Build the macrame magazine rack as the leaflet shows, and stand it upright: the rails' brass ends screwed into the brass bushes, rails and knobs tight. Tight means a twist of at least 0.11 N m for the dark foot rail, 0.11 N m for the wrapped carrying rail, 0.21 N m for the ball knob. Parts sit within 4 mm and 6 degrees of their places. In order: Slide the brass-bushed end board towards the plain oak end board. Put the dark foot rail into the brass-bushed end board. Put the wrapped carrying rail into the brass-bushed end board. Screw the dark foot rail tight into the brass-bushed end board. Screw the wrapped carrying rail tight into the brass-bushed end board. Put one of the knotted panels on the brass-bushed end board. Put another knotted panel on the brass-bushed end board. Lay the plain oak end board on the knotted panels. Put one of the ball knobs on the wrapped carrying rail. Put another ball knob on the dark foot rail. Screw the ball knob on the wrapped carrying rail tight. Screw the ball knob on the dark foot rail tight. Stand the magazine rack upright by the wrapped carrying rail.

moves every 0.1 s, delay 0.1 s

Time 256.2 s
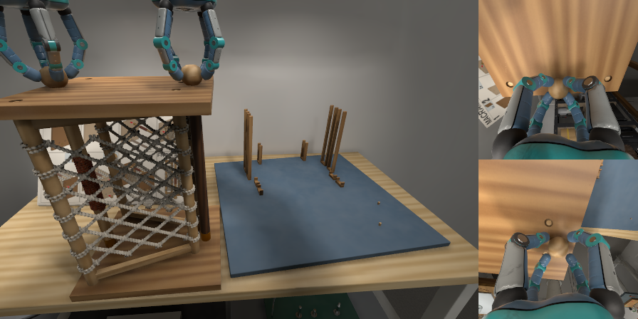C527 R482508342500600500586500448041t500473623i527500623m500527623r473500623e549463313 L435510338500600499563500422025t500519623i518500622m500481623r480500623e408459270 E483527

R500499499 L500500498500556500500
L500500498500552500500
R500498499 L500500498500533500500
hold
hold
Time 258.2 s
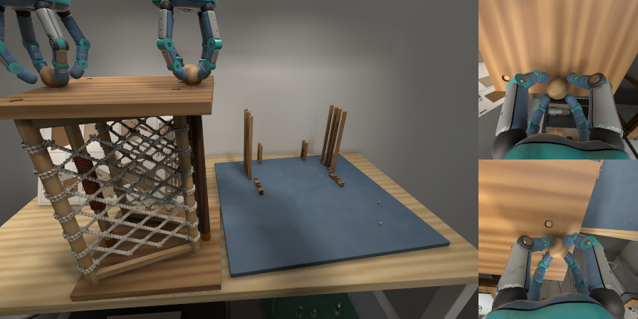C527 R482508342500600500584500446026t500481623i519500623m500520623r480500623e548463313 L435510337499600499586500449041t500527623i527500623m500473623r473500623e408458270 E483527

R500498499500554500500 L500498499501446500500
R500499499500555500500t500510495i484500492m500484492e500497500 L500499499500446500500
R500499499500556499500t500511494i482500491m500482491r519500490 L500499499500445500500
R499498499500555499500t500513494i480500489m500480490r521500489 L500498499500446500500
R499498499500555499500t500513493i479500488m500479489r522500488 L500498499500446500500
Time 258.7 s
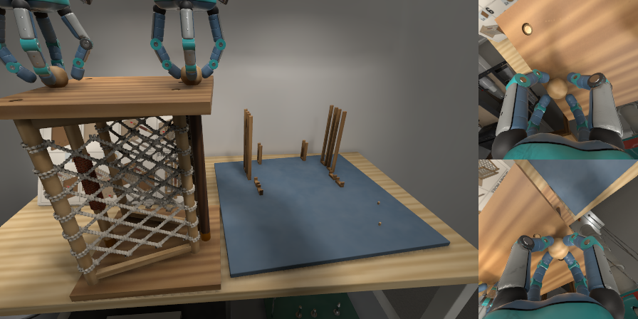C527 R482508342500600500507500400025t500482622i519500623m500520623r480500623e548461313 L435510337500600499588500547041t500527623i527500623m500473623r473500623e408457270 E483527

R499499499500556500500 L500499499500445501500
R499499500500556500500e499498500 L499499499500445501500
R499498500500556500500 L500498499500445500500
R499498500501556500500 L500498499500446500500
R499499499500555500500e500497500 L499499499500446500500
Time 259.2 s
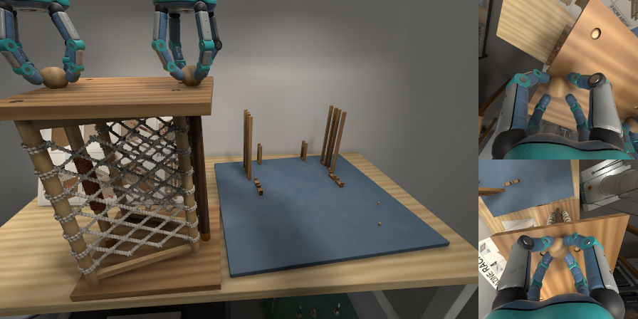C527 R482508342500600500418500443025t500482622i519500623m500520623r481500623e548461313 L435510337500600499507501600041t500527623i527500623m500473623r473500623e409456270 E483527

R499499499500555500500 L500499499501446500500
R499499500500556499500 L500499499500445500500
R499499500500555500500 L500499499500446500500
R499499500500556500500e500496499 L500499500500446501500
R500499500500556500500 L500498500500445500500
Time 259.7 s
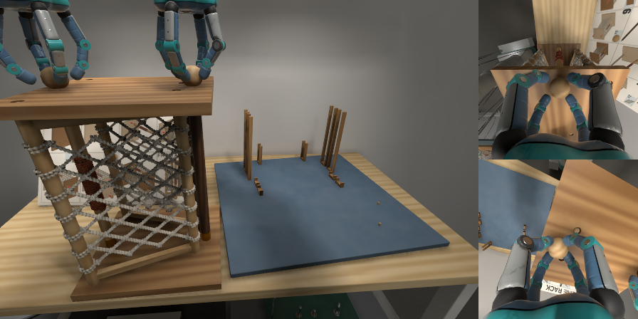C527 R482508342500600500409500542025t500481622i519500623m500520622r480500623e548461313 L435510337500600499419500558041t500527623i527500623m500473623r473500623e409454270 E483527

R500499500500556500500 L500498499500445500500e503493499
R500499500500555500500 L499498499500446500500
R500499500500555500500 L500499499500446500500
R500499500500556499500t500511495i482500491m500483492r518500491 L500499499500445500500
R500499500500556499500t500510495i484500492m500485493r516500492e499497499 L500498499500449500500
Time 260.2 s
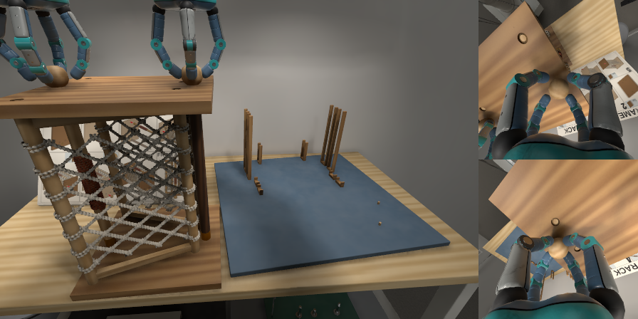C527 R482508342500600500490500600025t500481622i519500623m500520622r480500623e549459313 L435510338500600499408500461041t500527623i527500623m500473623r473500623e410451269 E483527

R500499500500555500500t500511495i482500491m500483492r519500491 L500498499500469500500
R501499500500556500500t500510495i484500492m500485493r517500492 L501499499500489500500
R501499499500556500500t500511495i482500491m500483492r519500491e500496500
R500499499500555500500t500510495i484500492m500485493r517500492
R500499499500555500500t500509496i485500493m500486494r516500493
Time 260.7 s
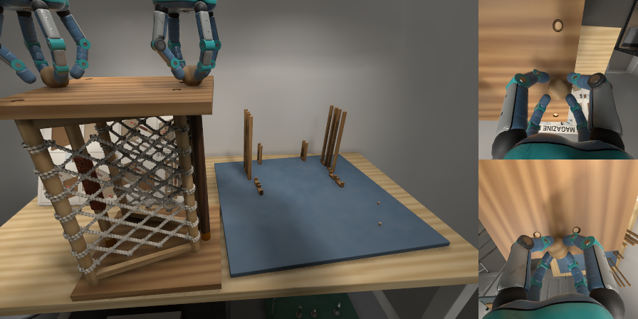C527 R482508342500600500581500558025t500481622i519500623m500520622r480500623e548458313 L435510337500600499437499422041t500527623i527500623m500473623r473500623e410450269 E483527

R501499499500552500500
R500499499500533499500
R500499499
R500499499500502500500
hold
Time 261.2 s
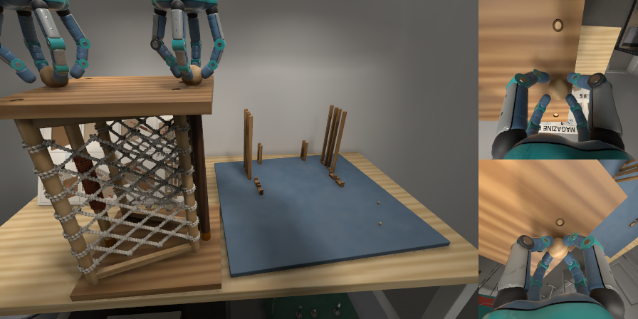C527 R482508342500600500600500492026t500481622i519500623m500520623r480500623e548457312 L435510337500600499437499423041t500527623i527500623m500473623r473500623e410450269 E483527

hold
R500499499500498500500t500507497i489500495m499489495r512500495 Lt500496500i496500500m500504500r505500500
R500499499500496500500t500502499i496500499m500496499r504500499 Lt500495500m500505500
R500499499500492500500t500499500i501500500m500501500r499500500 Lt500495500i496500500r505500500
R501499499500485500500t500498500i502500500m500502500r498500500e500499500 Lt500495500i496500500m500505500r506500500
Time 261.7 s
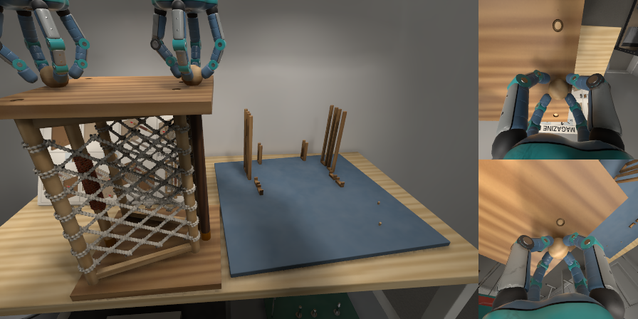C527 R482508342500600500600500495026t500481623i519500623m500521623r479500623e548457312 L435510337500600499437499423035t500524623i525500623m500475623r476500623e410450269 E483527

R501499499500470501500t500497500i503500500m500503500r497500500 Lt500495500i496500500m500505500r501500499
R500499499500455501500t500496500i504500500m500504500r496500500 Lt500495500i496500500m500501500r500500499
R500499499500448500500t500495500i506500500m500504500r495500500 L501498499t500501500i496500500
R500498498500446500500t500496500r497500500e501500499 Lt500501500i495500500
R501498499500446501500m500502500 Lt500495498i495500498m500506498r505500498
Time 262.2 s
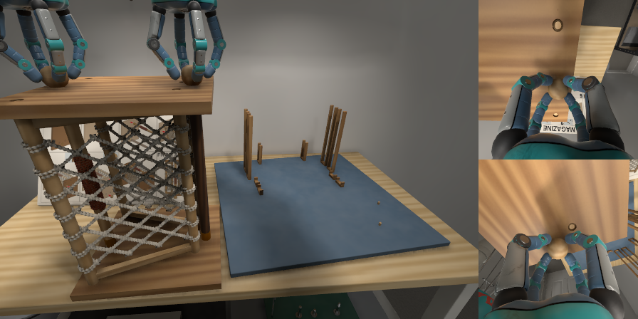C527 R482508342500600500584500555036t500476623i524500623m500525623r475500624e548458313 L435510337500600499437499423029t500520624i520500623m500477624r477500623e410450269 E483527

R501498499501446501500 L500499499500503500500t500486494i485500492m500517492r516500493
R501499499500446500500t500499500 L500499499500523500500t500483492i479500488m500524488r523500489
R500498499500446500500 L500499499500544500500
R500499499500446500500e499501500 L500499499500553500500m500522489r521500490
R500498499500446501500 L501499499500555500500
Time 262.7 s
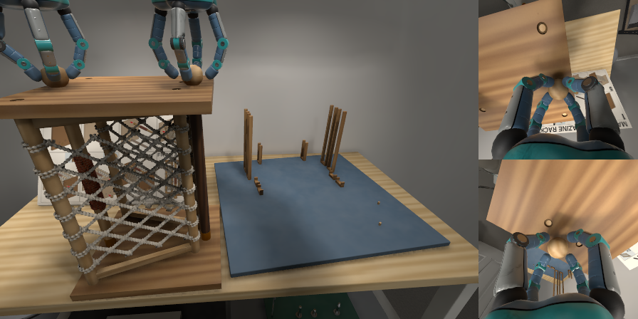C527 R482508342500600500498500600041t500473623i527500623m500527623r473500624e549459313 L435510337500600499415499447025t500518623i517500622m500480623r479500622e410451269 E483527

R500498499500446501500 L501499499500555500500t500484492i480500489m500523488r522500489
R501499499500446500500 L501499499500556500500t500483491i479500488m500524487r523500488
R501499499500446500500e499501500 L502499499500556499500t500481489i476500485m500527484r526500485
R501498499500446501500 L502499499500556499500t500479488i474500483m500529482r528500483
R501497499501446501500 L502499498500556500500
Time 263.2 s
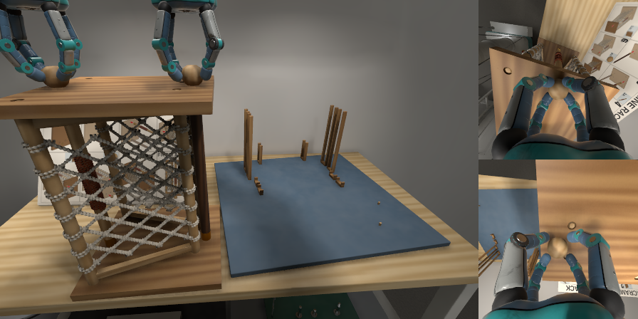C527 R482508342500600499414500551041t500473623i527500623m500527623r473500624e549460313 L435510338500600499411500546024t500518623i517500622m500480623r480500622e409453269 E483527

R501498499501446500500 L502499498500556500500
R501499499500446500500e498500500 L502499498500556500500
R500499498500446500500 L502499498500556500500
R501498498500446501500 L502500497499556500500
R501498498500446501500 L502500497499556500500
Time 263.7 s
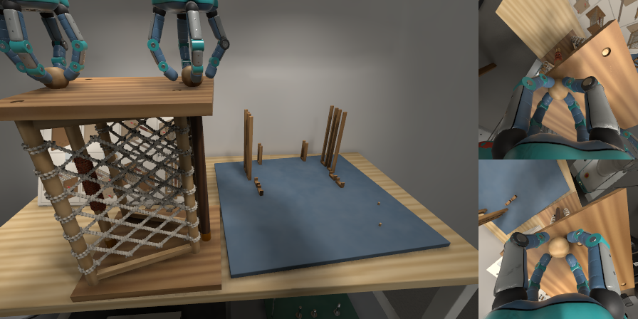C527 R482508342500600500411500454041t500473623i527500623m500527623r473500624e549461313 L435510338500600500495500600024t500517623i517500622m500480622r480500622e409455270 E483527

R501498499500446500500e500499499 L502500497500556500500
R500498499501450500500 L501500497500555500500
R500498499501469500500 L501500497499556500500
R501498498500488500500 L501500497499556500500
L500500497500556500500
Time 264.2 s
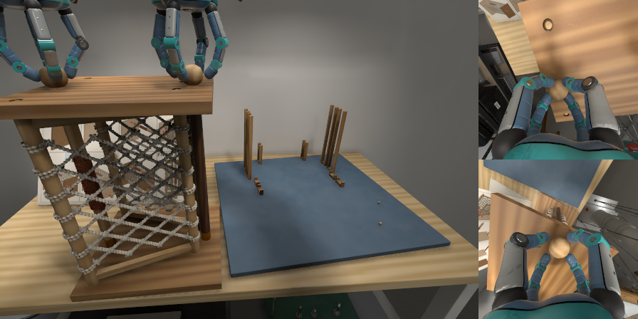C527 R482508342500600500478500402041t500473623i527500623m500527623r473500624e549461313 L435510338500600500584500555024t500517623i517500622m500480622r480500622e409457270 E483527

L500500497500556500500
L500500497499556500500i474499484r528499483
L499500497499554500500
L499500498500544500500
L499500498500533500500
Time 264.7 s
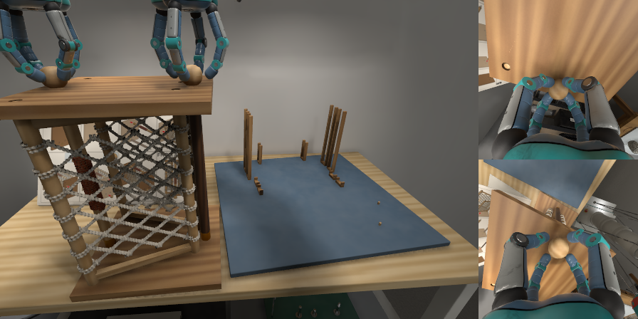C527 R482508342500600500480500402041t500473623i527500623m500527623r473500624e548461313 L435510338500600499590500457024t500517623i517500622m500480622r480500622e408458270 E483527

L499501498499523500500i478499487r528499483
L499502498499517500500
L499502498499510500500i477499486m500526484r528499483
hold
hold
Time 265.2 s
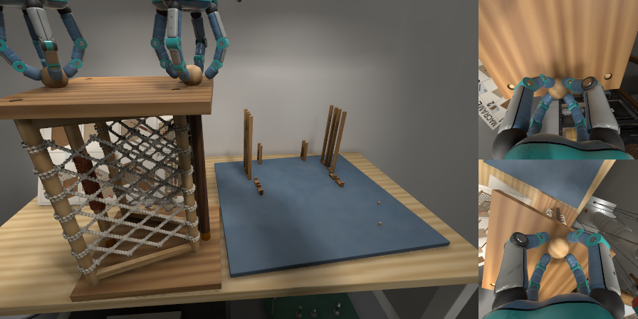C527 R482508342500600500480500402041t500473623i527500623m500527623r473500624e548462313 L435509338500600500566500425022t500517623i516500622m500482622r481500622e408459270 E483527

L500502499499503501500
L499502499499505501500
L499502498499506500500
L499503498500506500500
L499503498500504500500
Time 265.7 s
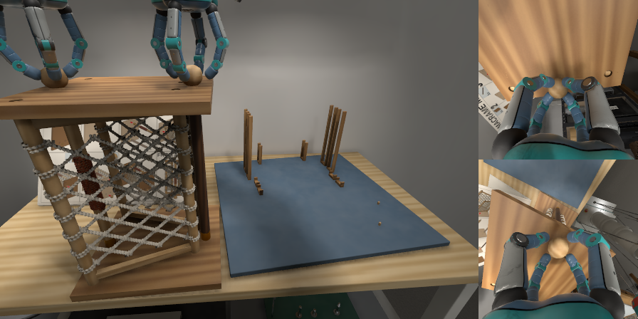C527 R482508342500600500480500402041t500473623i527500623m500527623r473500624e548461313 L435509338500600500561500421022t500517623i517500622m500481622r481500622e408459270 E483527

hold
hold
L500499499500500500500
hold
L500499499
hold
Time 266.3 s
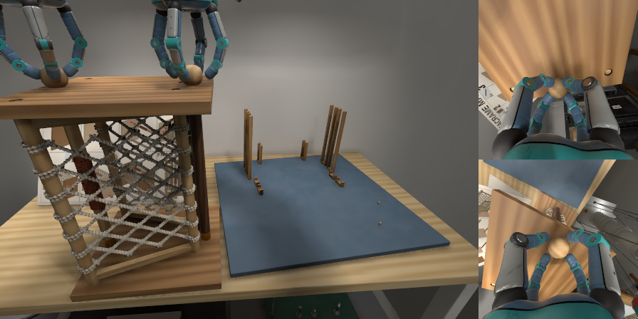C527 R482508342500600500480500402041t500473623i527500623m500527623r473500624e548461313 L435509338500600500560500420022t500517623i517500622m500481622r481500622e407458270 E483527

L500498499500500500500
hold
hold
hold
Rt500504500i495500500m500495500r506500499 L500501499500502500500t500485492i482499491m501520490r520499489
R501499500 L500503498499503501500t500495498i494500498m500506498r506500498
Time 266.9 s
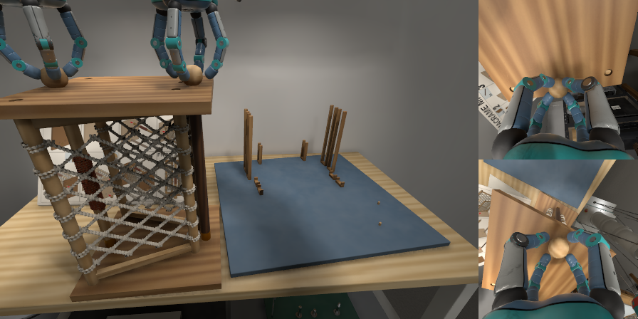C527 R482508342500600500480500402041t500473623i527500623m500527623r473500624e548461313 L435509338500600500560500420022t500517623i517500622m500481622r481500622e407458270 E483527

R501499500t500504501i495500500m500495500r506500500 Lt500501500i501500500m500499500r499500500
Rt500504500i495500500m500495500r505500500 Lt500502500i502500500m500498500r498500500
Rt500505500i495500500m500495500r499500500 L499502499t500503500i502500500m500498500r497500500
Rt500505500i495500500m500500499r499500500 L499499499t500505500i504500500m500497500r496500500
Rt500505500i499500499m500500499 L500490499t500510500i509500500m500491500r491500501
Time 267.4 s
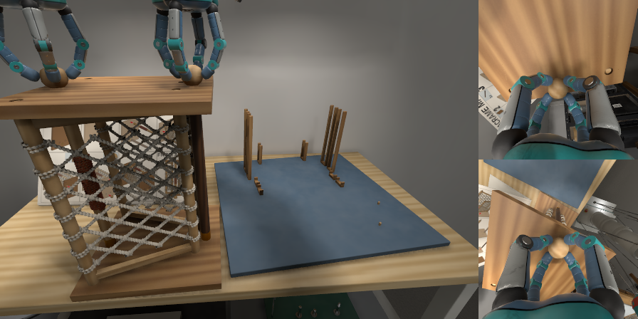C527 R483508342500600500480500402029t500480623i521500624m500522624r478500623e549461313 L435510337499600499558500419030t500521623i521500623m500478623r478500622e408459270 E483527

Rt500504498i492500496m500491496r509500497 L499480499i510500500m500493501r494500501
Rt500511494i481500490m500478490r520500491 L493474499t500505500i506500500
R500499498500504500500t500518489i472500483m500468482r529500483 L487474498m500499500
R500499498500523500500t500517490i474500485m500471484r526500485 L484479497r499500500
R500499499500544500500t500512493i479501489m500477488r521500489 L485484498
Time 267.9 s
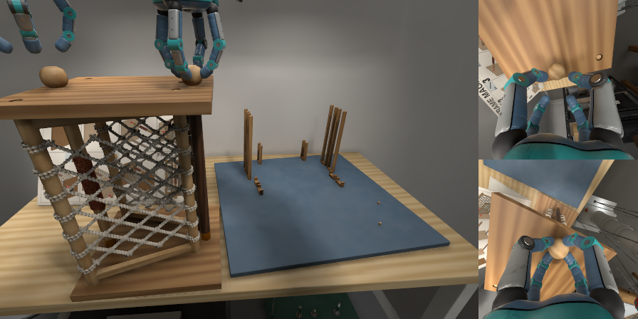C527 R483508342500600500473500404024t500483622i518500622m500520623r480500623e549462313 L431500337499600499558500419045t500529623i530500623m500471623r472500623e408454269 E483527

R500499499500554500500i480501489 L491490498
R500499499500555500500t500514492i477501487m500474486r523500487e500497500
R500499499500556499500t500516491i474501485m500471484r526501485
R500499500500556499500t500518489i472501482m500469481r529501482 L500499500
R500499500500556500500i472501482r529501482
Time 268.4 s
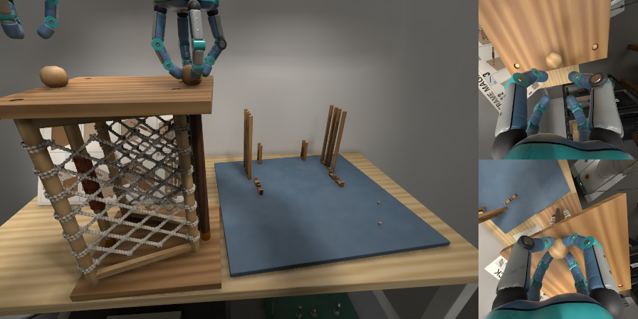C527 R483508342500600500405500470024t500483622i518500622m500520623r480500623e549461313 L428496337499600499558500419045t500529623i530500623m500471623r471500623e406452268 E483527

R500499500500556500500i472501482e500497500
R500499500500555499500t500518490i472501482m500470482r528501483
R500499501500556499500
R500499501500556500500
R500499501500556500500i472501482m501469481r528501482e499498500
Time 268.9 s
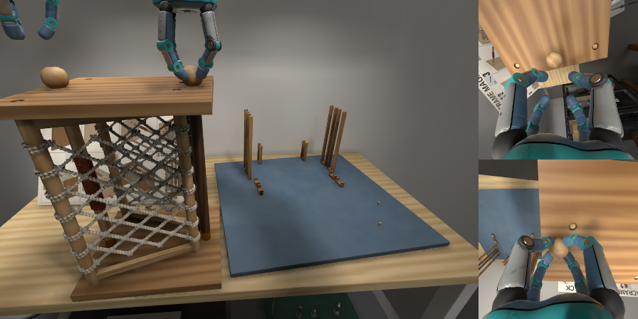C527 R483508342500600500426500567024t500483622i518500622m500520623r481500623e549460313 L428497337499600499558500419045t500529623i530500623m500471623r471500623e407452269 E483527

R500500501500556499500i472501482r528501482
R501500501500556499500i472502482m501469481r528501482
R501500501500555499500i472502482m501470482r528501482e500496499
R502500501500554500500i472502482m501470482r528501482
R502500501500545500500i472502482m501470482r528502482
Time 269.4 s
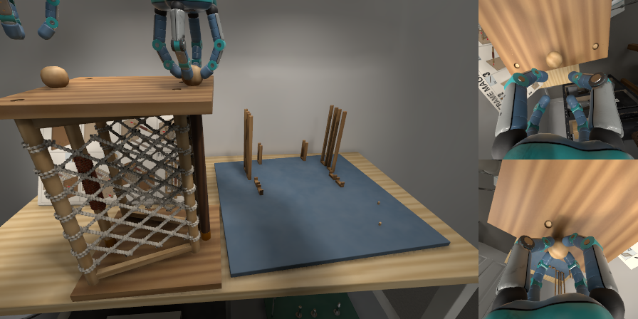C527 R482508342500600500519500598024t500483622i518500622m500520623r481500623e549459313 L428497337499600499558500419045t500529623i530500623m500471623r471500623e407452269 E483527

R502500501500534500500i472502483m501470482r528502483
R502500501500524499500i472502483m501470482r528502483
R502500500500517499500i472502482m501470481r528502482
R502501500500509500500i473502483m501470482r525502485
Rt500519489i473502483m501471482r525502484
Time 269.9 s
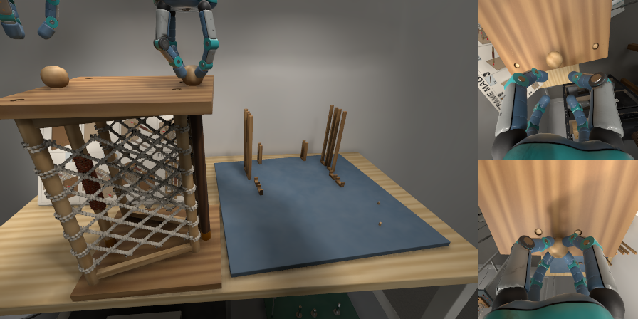C527 R482508342500600500563500577023t500482622i517500622m500519622r482500622e548458313 L428497337499600499558500419045t500529623i530500623m500471623r471500623e407452268 E483527

Ri474502483m501472482r526502484
Ri474502484m501472482r526502484
R502501500500502500500i474502484m501472483r526502484
R502501500500507500500i474502484m501472483r526502484
R502502500500512499500i473502484m501472483r526502484
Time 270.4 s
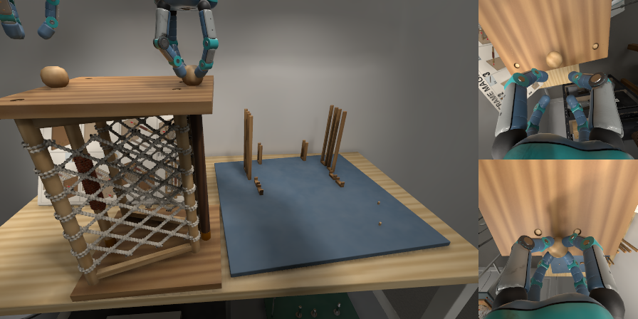C527 R482508342499600500566500575023t500482622i517500622m500518622r482500622e549458313 L428497337499600499558500419045t500529623i530500623m500471623r471500623e407452269 E483527

R502502500500514499500i473502483m501472483r526502484
R502502500499514500500i473502483m502472483r526502484
R502502500499510500500i473502483m502472483r527502484
Ri473502483m502472483r527502484
Ri473502483m502472483r527502484
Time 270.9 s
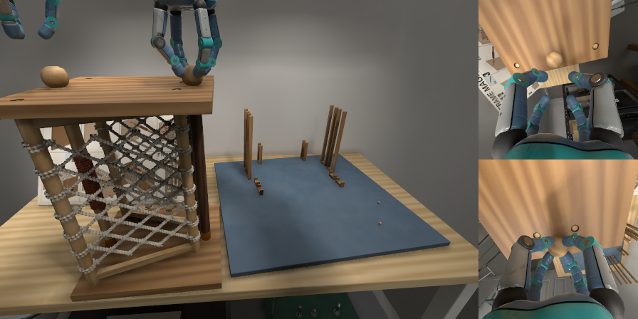C527 R482507342500600500579501561023t500482622i517500622m500518622r482500622e549458313 L428497337499600499558500419045t500529623i530500623m500471623r471500623e407452269 E483527

Ri473502483m502472483r527502484
R501499499500500500500i473502483m502472483r527502484
Ri473502483m502472483r527502484
R501499500i473502483m502472483r527502484
Ri473502483m502472483r527502484
R501498499500500500500i473502483m502473483r527502483
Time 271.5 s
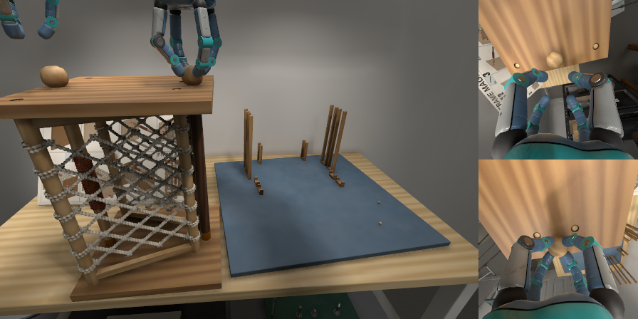C527 R482507342500600500579500562023t500482622i517500622m500518622r482500622e549458313 L428497337499600499558500419045t500529623i530500623m500471623r471500623e407452268 E483527

Ri473502483m502473483r527502483
Ri473502483m502473483r527501483
Ri473502483m502473483r527501483
Rt500518489i474502484m502474484r526501484
R501500499500502500500t500509496i487501494m501486494r513501494
R501502500500503500500t500499500i500500501m500500501r500500501
Rt500498500i501500500m500501500r499500500
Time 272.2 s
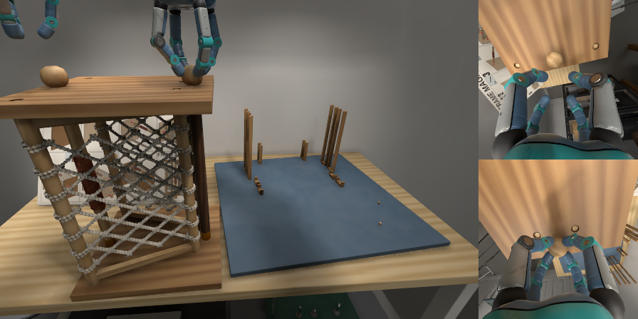C527 R482507342500600500579500562023t500482622i518500622m500518622r481500622e549458313 L428497337499600499558500419045t500529623i530500623m500471623r471500623e407452268 E483527

R501503499t500498500i502500500m500503500r498500500
Rt500498499i503500499m500504499r497500499
Rt500493500i509500500m500508500r492500500
Rt500491500i510500500m500508500r491500500
Ri507500500r494500500
